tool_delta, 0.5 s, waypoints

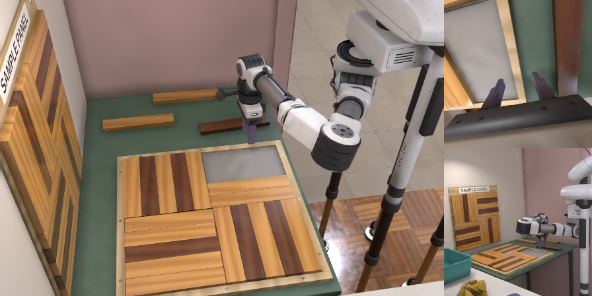R 81 917 1096, 1 100 -6, -21 6 98, 57. Base. Camera 977, 0 67 75, 100 0 0

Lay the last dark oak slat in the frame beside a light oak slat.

R491606502494500497500 B500500500
